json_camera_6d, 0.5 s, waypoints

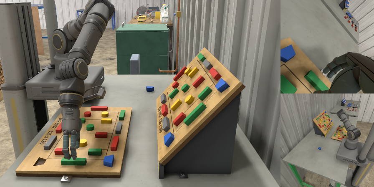R -173 149 698, 0 94 34, -2 34 -94, 39, tips 12 14 104, 18 65 105, 4 65 105. Base. Camera 433, -1 -94 -34
{"arm": {"position": [-0.173, 0.149, 0.698], "rotation": [1.000, 0.003, -0.016, -0.016, 0.344, -0.939], "gripper": 0.039, "thumb": [0.012, 0.014, 0.104], "index": [0.018, 0.065, 0.105], "middle": [0.004, 0.065, 0.105]}, "base": [0.000, 0.000, 0.000]}

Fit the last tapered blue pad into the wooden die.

{"arm": {"position": [-0.100, 0.066, 0.863], "rotation": [0.995, 0.044, -0.091, -0.099, 0.221, -0.970], "gripper": 0.044, "thumb": [0.013, 0.011, 0.104], "index": [0.018, 0.068, 0.105], "middle": [0.004, 0.067, 0.105]}, "base": [0.000, 0.000, 0.000]}
